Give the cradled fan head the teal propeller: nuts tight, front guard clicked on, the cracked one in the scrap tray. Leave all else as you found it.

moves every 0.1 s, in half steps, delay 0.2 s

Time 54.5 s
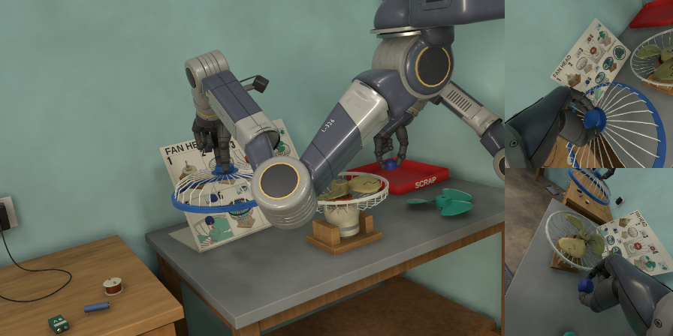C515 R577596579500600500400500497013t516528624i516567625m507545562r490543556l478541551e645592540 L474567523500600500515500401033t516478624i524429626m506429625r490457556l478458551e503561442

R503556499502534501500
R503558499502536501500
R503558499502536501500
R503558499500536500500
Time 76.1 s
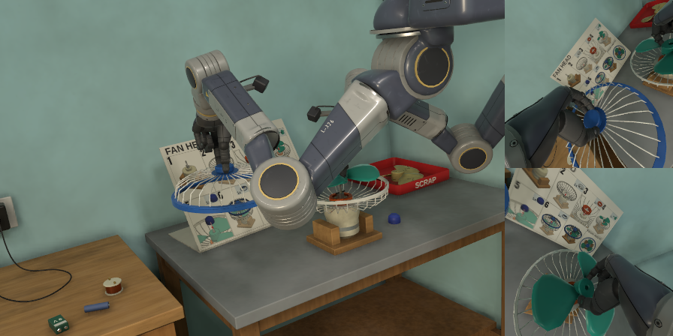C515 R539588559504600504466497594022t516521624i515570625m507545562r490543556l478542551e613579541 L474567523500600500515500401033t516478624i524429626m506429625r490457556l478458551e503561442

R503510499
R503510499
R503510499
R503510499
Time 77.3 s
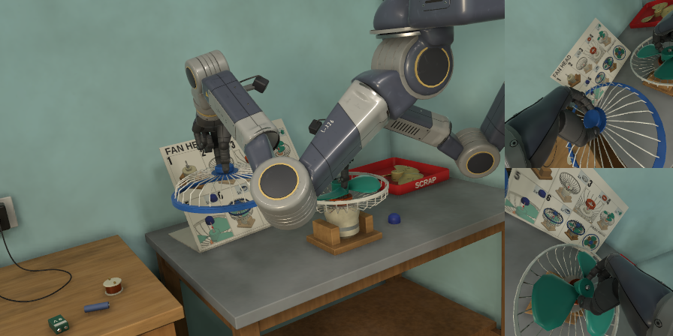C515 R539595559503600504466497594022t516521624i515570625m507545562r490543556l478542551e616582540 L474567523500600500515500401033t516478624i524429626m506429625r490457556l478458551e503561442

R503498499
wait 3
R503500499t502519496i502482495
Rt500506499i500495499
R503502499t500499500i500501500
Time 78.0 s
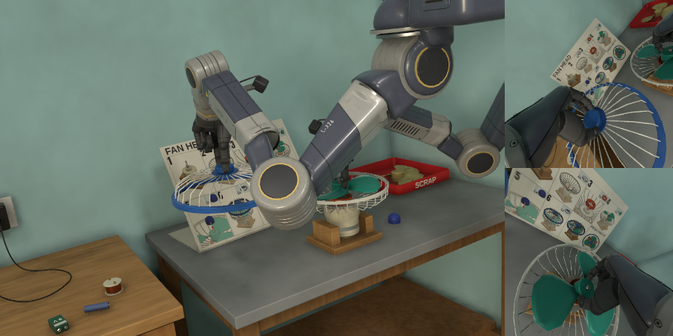C515 R539595559503600504466497594022t516521624i515570625m507545562r490543556l478542551e616582540 L474567523500600500515500401033t516478624i524429626m506429625r490457556l478458551e503561442

Rt500498500i501502500
Rt500497500i501503500
R503500499t500496500i500504500m500500501
Rt500493500i500509500m500499505r500499502l500499501
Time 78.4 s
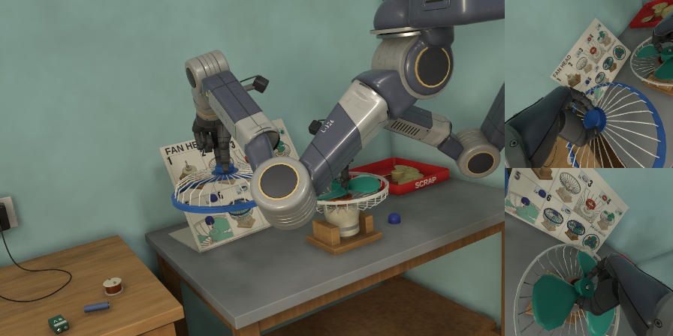C515 R539596559503600504466497594026t515518624i516573625m507545562r490543556l478542551e616582540 L474567523500600500515500401033t516478624i524429626m506429625r490457556l478458551e503561442

Rt500496500i500509500m500499506r500498506l501498505
Ri500506500m500500506r500498504l501499504
Ri499500500m500500506r500498506l500500504
Rm500500505r500499505l500499504
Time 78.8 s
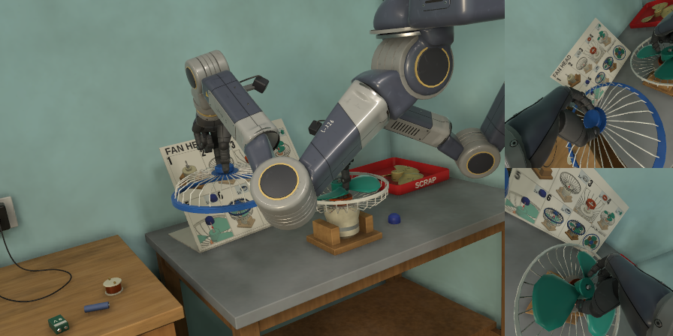C515 R539596559503600504466497594035t515513624i516582625m507544567r490542560l478540554e616582540 L474567523500600500515500401033t516478624i524429626m506429625r490457556l478458551e503561442

Ri500498500m500499504
R503494499r500500502l501499503
R503476499r500500501
R506458501
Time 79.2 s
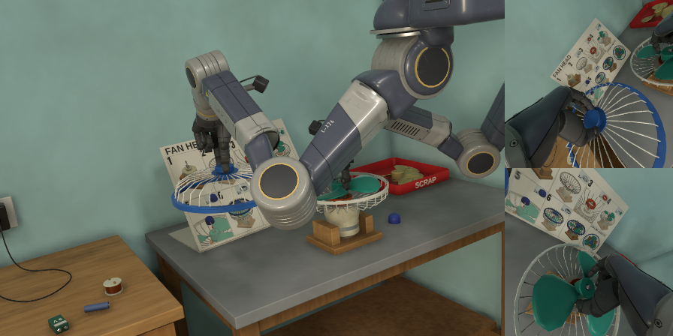C515 R539596559504600504466497594034t515513624i515581625m507543574r490540565l478539558e616582540 L474567523500600500515500401033t516478624i524429626m506429625r490457556l478458551e503561442

R519452506500496500500
R537456516500490500500
R561474530499484502500
R582492542497478501500
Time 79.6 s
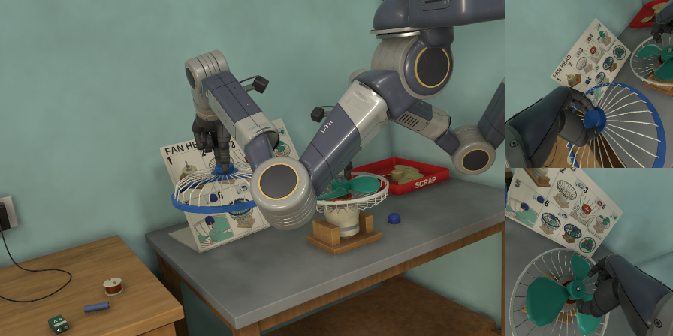C515 R542587560503600504464497593034t515513624i515580625m507543574r490540566l479539559e614580541 L474567523500600500515500401033t516478624i524429626m506429625r490457556l478458551e503561442

R593500546497476501500
R593502546500476500500
R592508544498474499500
R587520541497472501500
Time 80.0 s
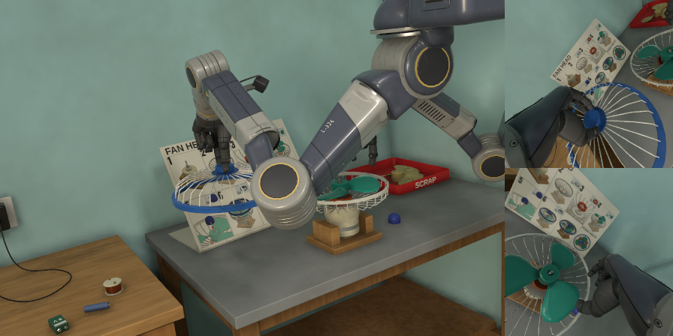C515 R559585569501600503449498586034t515513624i515580625m507543574r490540566l479539559e627587543 L474567523500600500514500401033t516478624i524429626m506429625r490457556l478458551e503561442

R569546536497470501500
R548574525498468499500
R526590511500470500500
R510596502499474502500
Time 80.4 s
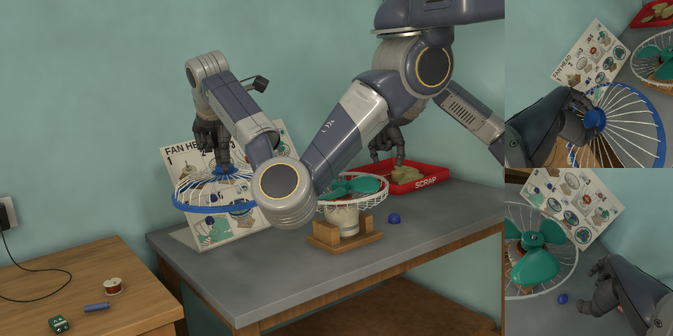C515 R576593578501600501431499573034t515513624i515580625m507543574r490540566l479539559e644593536 L474567523500600500515500401033t516478624i524429626m506429625r490457556l478458551e503561442

R503594499499478502500
R500586500499480502500
R502564501499484502500
R504540500500490500500
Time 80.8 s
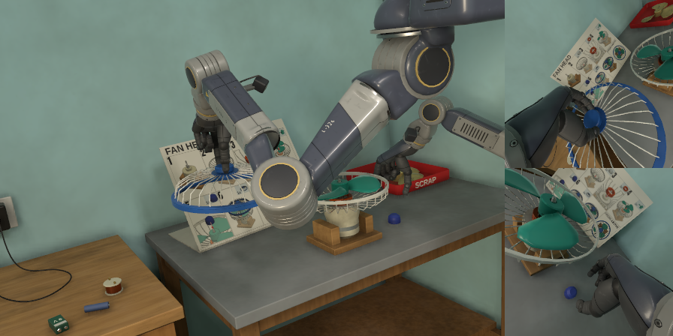C515 R577614579500600500419500558034t515513624i515580626m507543574r490540566l479539560e653596522 L474567523500600500515500401033t516478624i524429626m506429625r490457556l478458551e503561442

R503518499
hold
hold
R503500499t500501500i500499500
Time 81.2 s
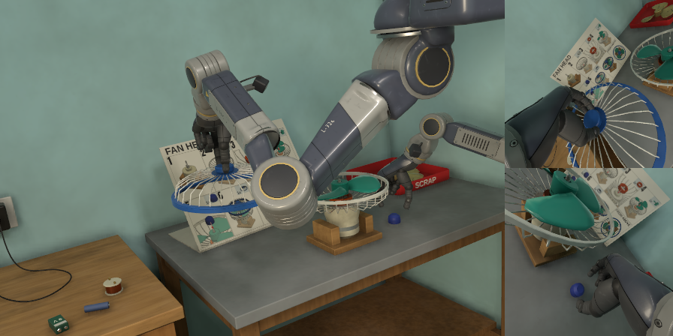C515 R577622579500600500415500553034t515513624i515580626m507543574r490540566l479539560e655596518 L474567523500600500515500401033t516478624i524429626m506429625r490457556l478458551e503561442

R503512499t500504500i500496500
R503524497t500512499i501488499m500500498r500500498l500501498
R503528497t500504500i500496500m499500500r499500500l500501500
R503528499t500498500i500503500r500500501l500500501
R502526501r500500501
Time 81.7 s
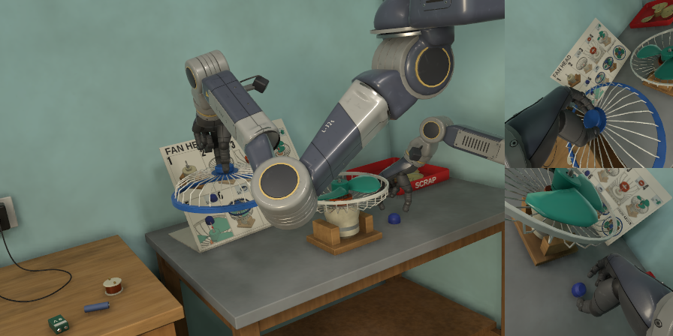C515 R577625578500600500415500553023t515520624i516572625m507543573r490540565l479539558e656596516 L474567523500600500515500401033t516478624i524429626m506429625r490457556l478458551e503561442

R503522499
R503512499
hold
hold
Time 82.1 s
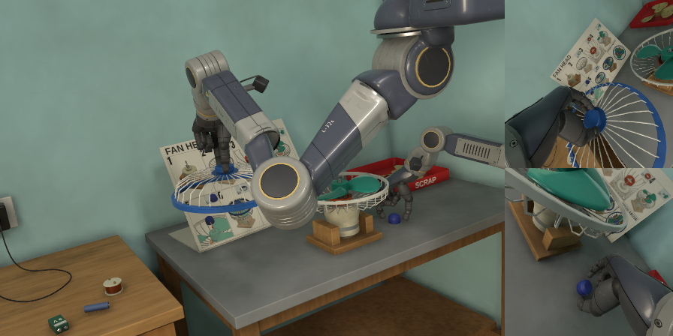C515 R577631578500600500415500553030t515516624i515578625m506543574r490540566l479539560e656596515 L474567523500600500515500401033t516478624i524429626m506429625r490457556l478458551e503561442

hold
Rt500506500i500495500
hold
Ri500495500
Rt500504500i500495500
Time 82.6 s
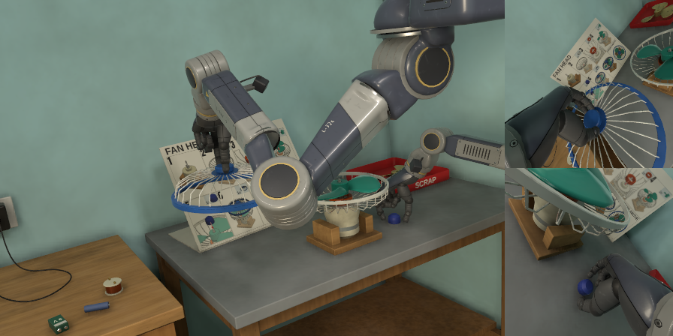C515 R577631578500600500415500553024t515520624i516574625m506543574r490540566l479539560e656596515 L474567523500600500515500401033t516478624i524429626m506429625r490457556l478458551e503561442

Rt500503500
Rt499503500i499495500
Rt499504500i499495500
Rt500504500i500495500
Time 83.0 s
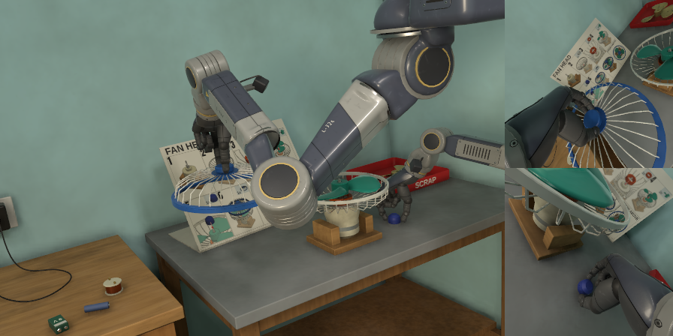C515 R577631578500600500415500553017t515524624i515569626m506543574r490540566l479539560e656596515 L474567523500600500515500401033t516478624i524429626m506429625r490457556l478458551e503561442

Rt500502499i500496499
Rt501510498i501489497m500501498r500500498l500500498
Rt502517495i503482494m501500497r500500497l501500497
Rt502520494i503481494m501500497r500500497
Rt502520494m500500497r500500497l501501497
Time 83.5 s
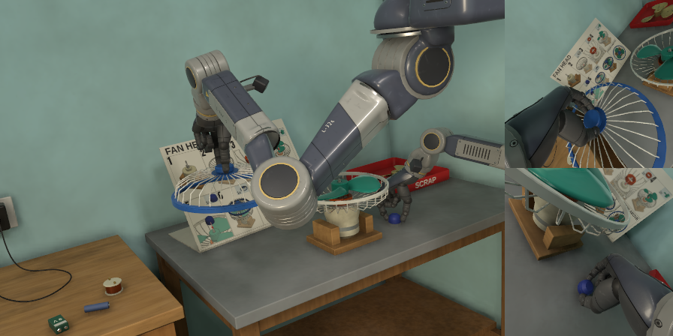C515 R577631578500600500415500553015t515525624i515566625m506544572r490540564l479539558e656596515 L474567523500600500515500401033t516478624i524429626m506429625r490457556l478458551e503561442

Rm500500497r500500497
Rt502519495m500500497r500500497l500500498
Rm500500497r500500497l500500498
hold
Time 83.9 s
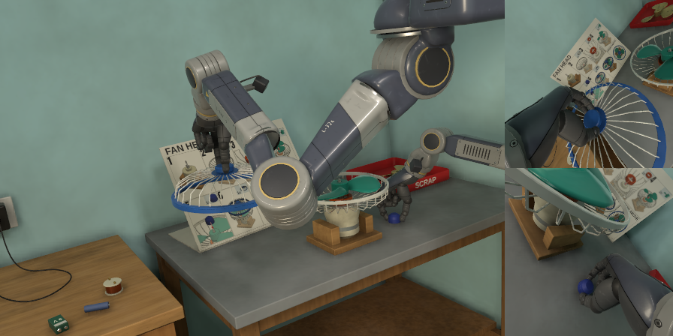C515 R577631578500600500415500553014t515526624i515566625m507543568r490540561l479540555e656596515 L474567523500600500515500401033t516478624i524429626m506429625r490457556l478458551e503561442

R503488499m500500497r500501497l500501498
R503468499
R503448499500496500500
R503432499500488500500m500501498r500501499l500501498
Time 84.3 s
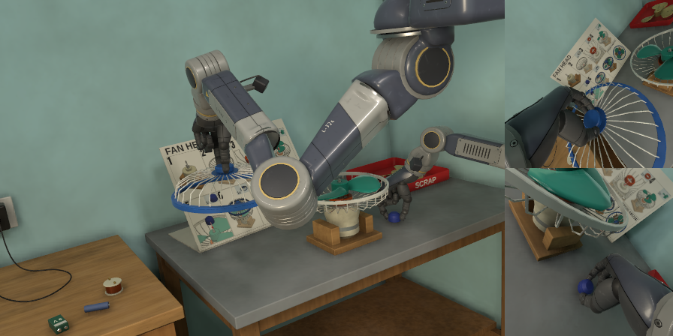C515 R577628578500600500415500553014t515526624i515566625m507543565r490541558l478541553e656596516 L474567523500600500515500401033t516478624i524429626m506429625r490457556l478458551e503561442

R502426501500480500500
R502426501499472502500
R504428500500468500500m500501500r499501499
R504428500500466500500
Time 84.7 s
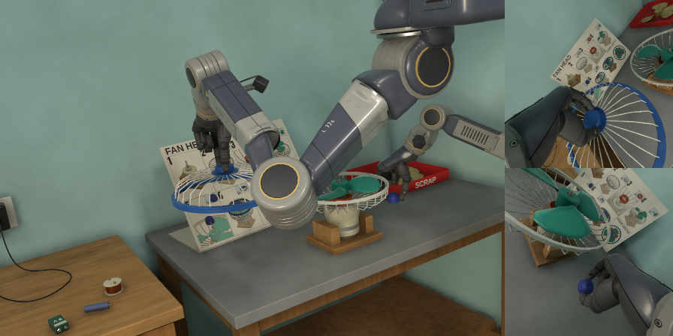C515 R577614578500600500410500543014t515526624i515566625m507544563r490542557l478542551e654596521 L474567523500600500515500401033t516478624i524429626m506429625r490457556l478458551e503561442

R503428499500466500500
R501428498500466500500
R497434497498466499500e480478572
R490444493498466499500e482474568
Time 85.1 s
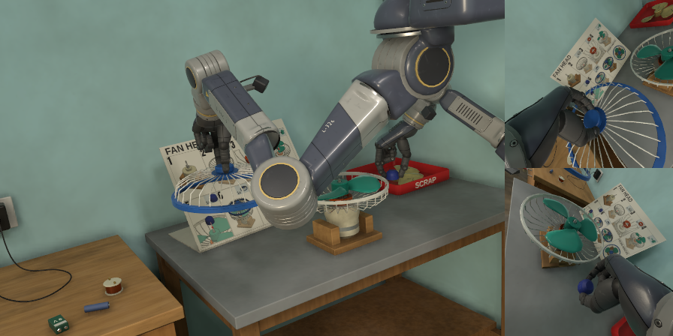C515 R577596578499600501401499515014t515526624i515566625m507545563r490542556l478542551e648593537 L474567523500600500515500401033t516478624i524429626m506429625r490457556l478458551e503561442

R480456487500466500500
R471466481500466500500
R460478476500466500500
R451490472499466502500
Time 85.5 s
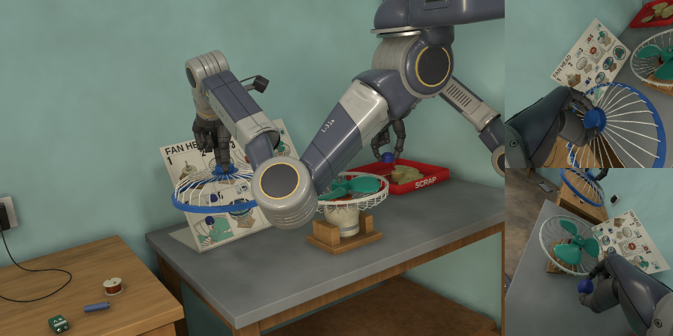C515 R573586576500600501401500489014t515526624i515566625m507545563r490542556l478542551e643588549 L474567523500600500515500401033t516478624i524429626m506429625r490457556l478458551e503561442

R444498469499466502500
R441502466500466500500
R441502466500466500500
R441502466499466502500
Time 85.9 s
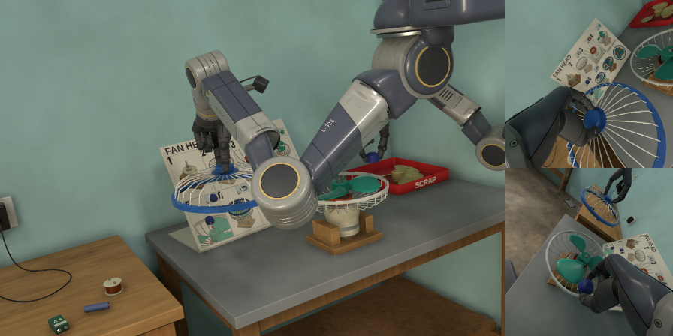C515 R560585569500600500407500463014t515526624i515566625m507545563r490542556l478542551e635583555 L474567523500600500515500401033t516478624i524429626m506429625r490457556l478458551e503561442

R441502466499466502500
R441502466499468502500
R448502469501472503500
R462502477502478501500
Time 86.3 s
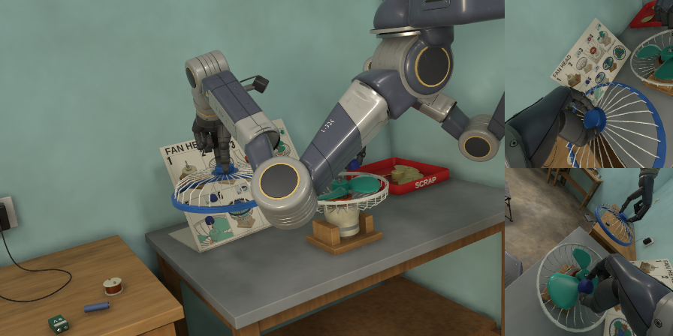C515 R546586562500600500420500440014t515526624i515566625m507545563r490542556l478542551e625577559 L474567523500600500515500401033t516478624i524429626m506429625r490457556l478458551e503561442

R478500486500486500500
R492498492499494502500
hold
hold
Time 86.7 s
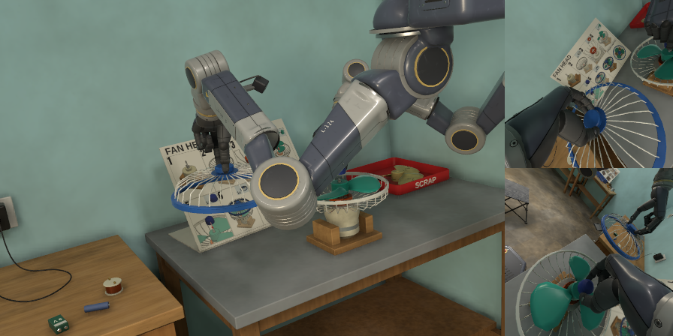C515 R540587559500600500427500431014t515526624i515566625m507545563r490542556l478542551e620573560 L474567523500600500515500401033t516478624i524429626m506429625r490457556l478458551e503561442

hold
hold
R504508500
R504516500501500503500
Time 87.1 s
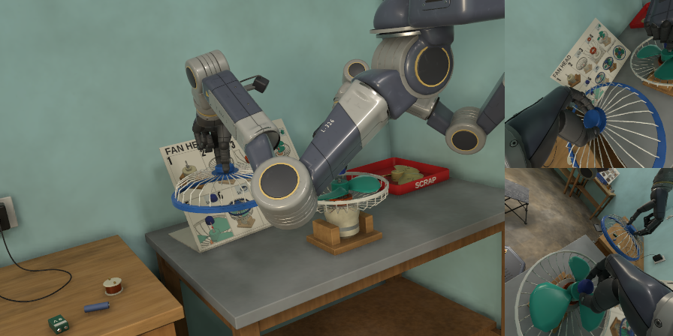C515 R540587558499600500428500431014t515526624i515566625m507545563r490542556l478542551e620573560 L474567523500600500514500401033t516478624i524429626m506429625r490457556l478458551e503561442

R504514500
R504510500
R502508501
R503508499
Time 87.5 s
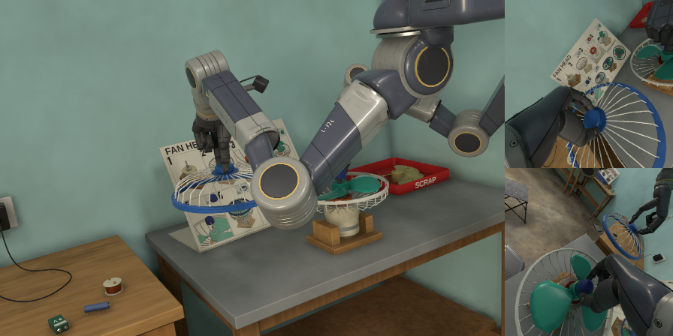C515 R540589559498600500428499431014t515526624i515566625m507545563r490542556l478542551e621575559 L474567523500600500515500401033t516478624i524429626m506429625r490457556l478458551e503561442

R503504499
R503500499500508500500
R505500498500546500500
R505500498500588500500
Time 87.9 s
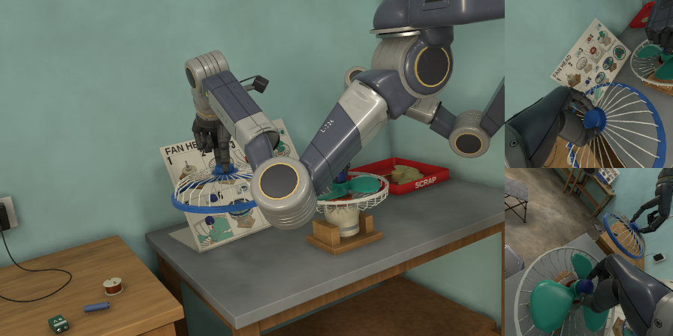C515 R540591559498600500427499432014t515526624i515566625m507545563r490542556l478542551e622575558 L474567523500600500515500401033t516478624i524429626m506429625r490457556l478458551e503561442

R504500500497606501500
R503500499497610501500
R503500499499610502500
R503500499500610500500
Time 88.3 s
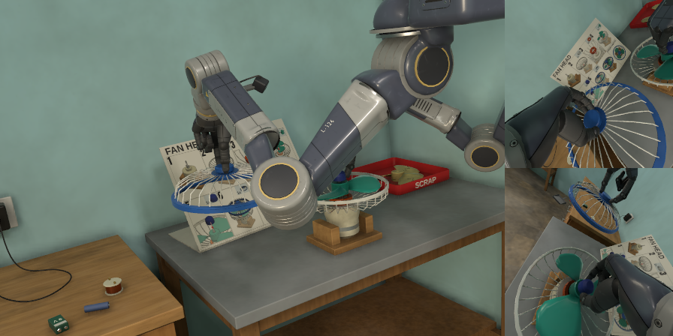C515 R540591559499600500400499500014t514527624i515567625m507545563r490542556l478542551e628584548 L474567523500600500515500401033t516478624i524429626m506429625r490457556l478458551e503561442

R503500499498610499500
R503500497500612500500
R505500498500612500500
R504500500500604500500
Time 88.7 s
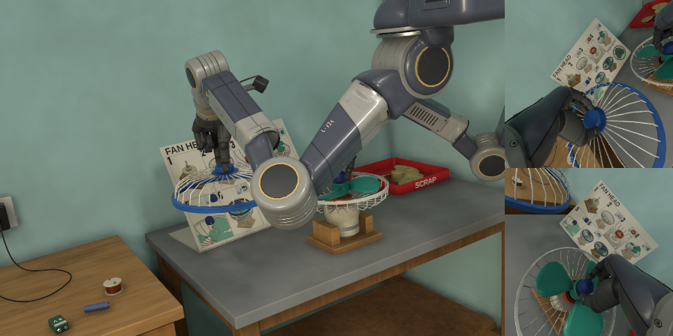C515 R540591559499600500425499567014t514527624i515567625m507545563r490542556l478542551e626586543 L474567523500600500515500401033t516478624i524429626m506429625r490457556l478458551e503561442

R503498497500564500500
R503496497500522500500
hold
hold
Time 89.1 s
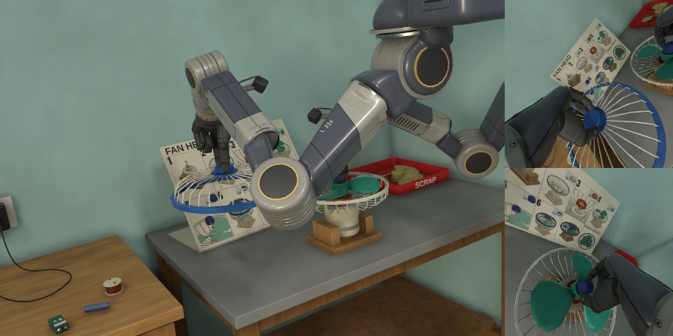C515 R540591559498600501477499597014t515527624i516567625m507545563r490542556l478542551e614581538 L474567523500600500515500401033t516478624i524429626m506429625r490457556l478458551e503561442

hold
hold
R506498485t502509498i501490498
R511502470t501500500i500499500
R510506461499498497500t500497500i500499499
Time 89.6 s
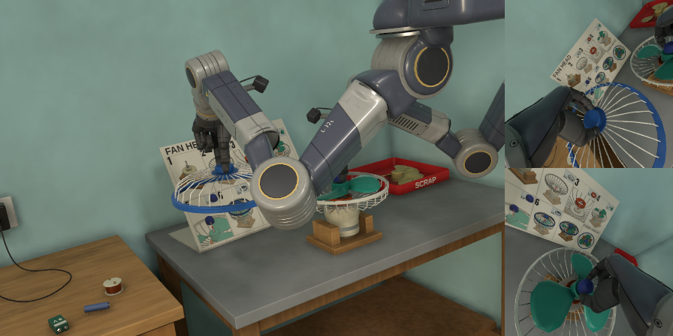C515 R540591559498600501477499597014t515527624i515567625m507545563r490542556l478542551e614582538 L474567523500600500515500401033t516478624i524429626m506429625r490457556l478458551e503561442

R514508458498498495500t499493501i501496499
R520508467498494495500t499494500i501492499
R527506477499488497500t499491500i501490499m500499503r500499502l500499501
R529506478498488499500t500484500i501493500m500499507r501497503l501498505
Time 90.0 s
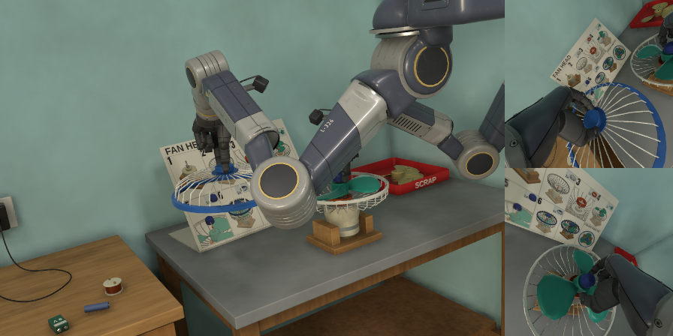C515 R542591554499600501477499597027t515525624i514588626m507545563r490542556l478542551e615583536 L474567524500600500514500401033t516478624i524429626m506429625r490457556l478458551e503561442

R525506476496486498500t500482501i502496501m500498507r500499506l500499504
R515504474498486499500i503495501m500500506r500500504l501498504
R505502474498486499500t500494500i504494501m500500504r500500503l501499504
R496502474498484499500m500500503r500500502l501499504
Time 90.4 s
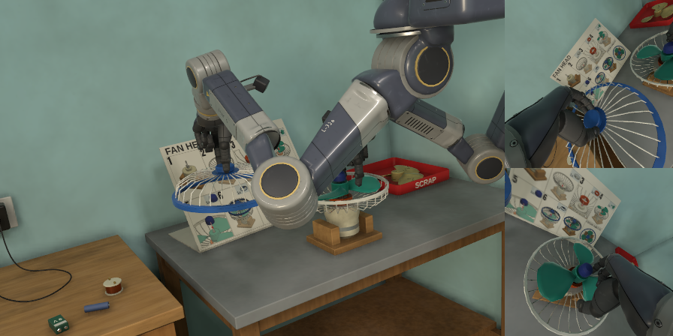C515 R547592550499600501469499595045t515508625i513593625m507543570r490540561l478540555e620586535 L474567523500600500514500401033t516478624i524429626m506429625r490457556l478458551e503561442

R488500477500484500500i505493502r500500502
R481500483500484500500i506496501r500500502
R476500490500484500500r500500502
R478500501498486499500i504505500m500500501r500500502
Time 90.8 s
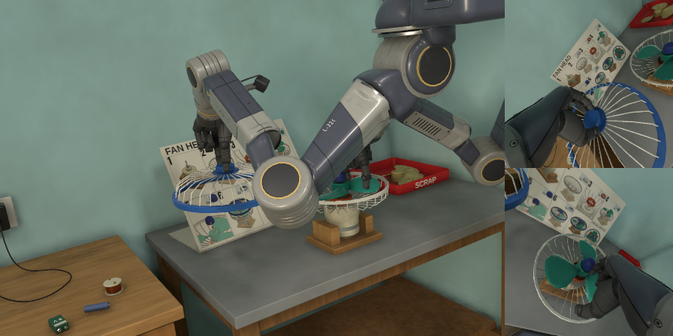C515 R548592547500600501463499593045t515504624i513585625m507543573r490540563l479539559e620586535 L474567523500600500514500401033t516478624i524429626m506429625r490457556l478458551e503561442

R486502512498486499500i501507500
R494498519499488502500i501507500
R499498522500488500500i500507500
R507498525500488500500i499507499
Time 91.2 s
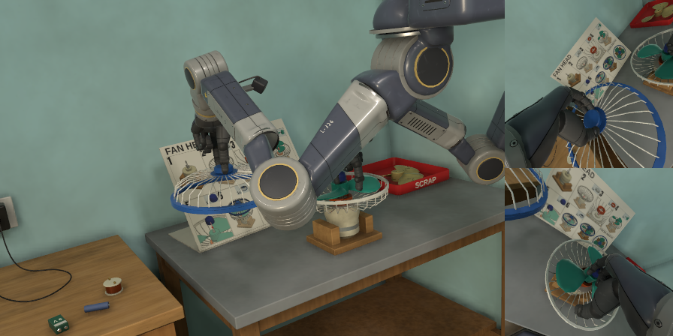C515 R542592546500600500454500589044t515504624i519584626m507543574r490540566l479539559e619585536 L473568523500600500515500401033t516478624i524429626m506429625r490457556l478458551e503561442

R513498525500490500500i498507499
R522498525502492501500i496505499
R528498521502490501500
R532498512500490500500i495498500
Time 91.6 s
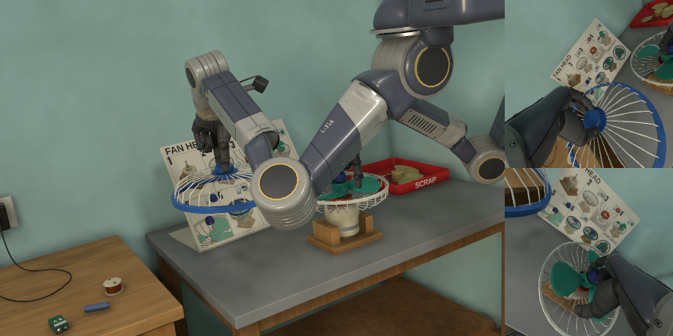C515 R543592551500600500445500583049t515504624i521593626m507543574r490540566l479539559e622586538 L473567523500600500515500401033t516478624i524429626m506429625r490457556l478458551e503561442

R532498501499490502500i496494500
R527498492500490500500i496491500
R522498483500488500500i497489501
R514498478500488500500i499489501
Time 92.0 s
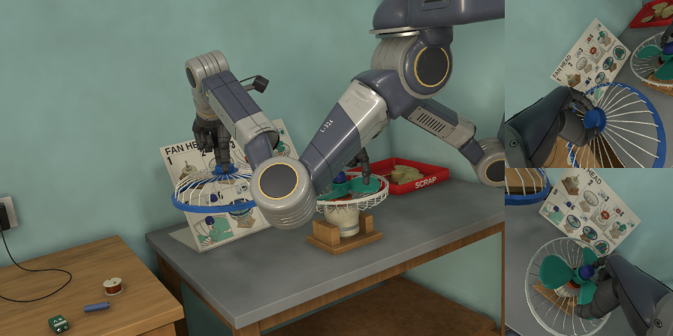C515 R549592554500600500439500579051t515504624i515598624m507543574r490540566l479539559e628589537 L474567524500600500514500401033t516478624i524429626m506429625r490457556l478458551e503561442

R507498475500486500500i501489502
R496498474500484500500i502490501
R487500475500484500500i503493501
R480500481500484500500
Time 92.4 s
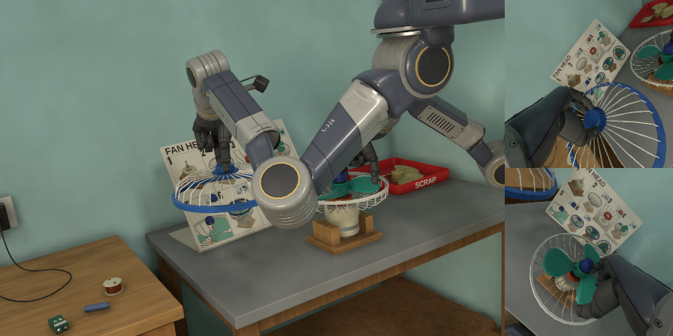C515 R552592551500600500433500575046t515504624i512587625m507543574r490540566l479539559e630590536 L474567524500600500514500401033t516478624i524429626m506429625r490457556l478458551e503561442

R480502491500486500500i502505500
R481504505500488500500i502508500
R486502513500488500500i501509500
R492502523498488499500i500511500e499496517
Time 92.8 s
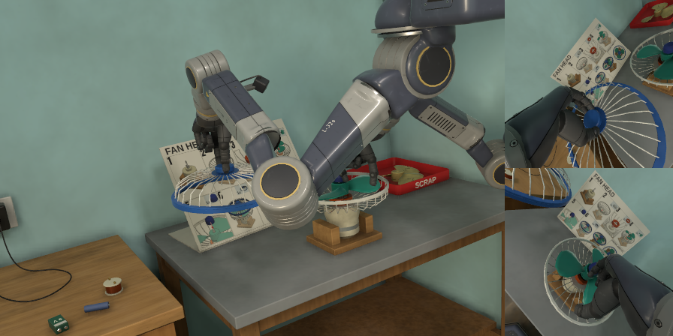C515 R547592547500600501426499567042t515504624i515580626m507543574r490540566l479539559e628589537 L474567523500600500515500401033t516478624i524429626m506429625r490457556l478458551e503561442

R496500529500490500500i499512500
R506500533500490500500i498512499
R514500534500492500500i496512498
R523498532500492500500
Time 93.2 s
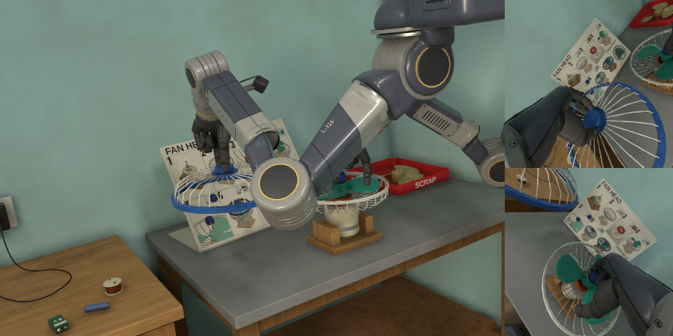C515 R545592550500600500421500561044t515504624i519584626m507543574r490540566l479539559e628589539 L474567523500600500515500401033t516478624i524429626m506429625r490457556l478458551e502561442

R527496523500490500500i497499500
R528498510502490501500i497495501
R526498500502490501500i498493501
R521498492500490500500i499491501
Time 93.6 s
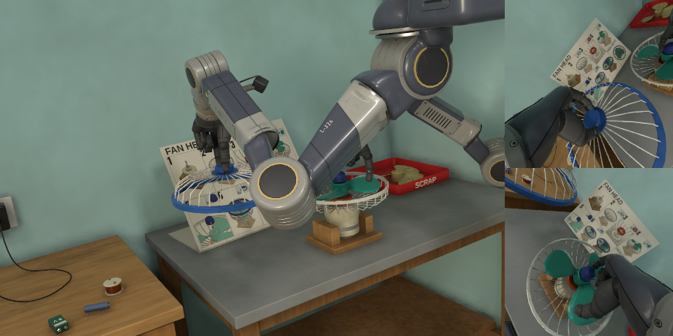C515 R548592557500600500416500554052t515504624i515599624m507543574r490540566l479539559e632589540 L474567524500600500514500401033t516478624i524429626m506429625r490457556l478458551e502561442

R519500486498488499500i501490501
R512500481500486500500i503490501
R509500473500486500500i504490501
R511500463i504492501
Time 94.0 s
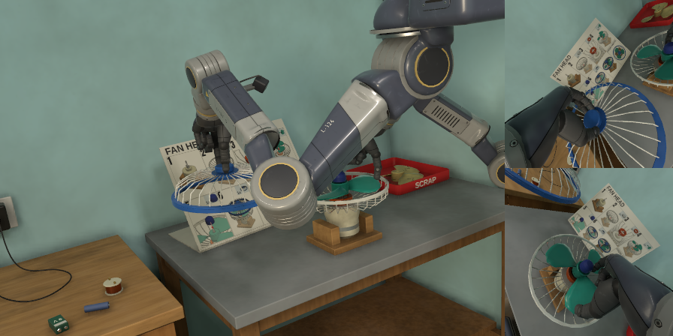C515 R553592557500600500412500548049t515504624i511594624m507543574r490540566l479539559e636591538 L474567524500600500514500401033t516478624i524429626m506429625r490457556l478458551e503561442

R515502461i504497501
R511500479i502501501
Ri500504500
hold
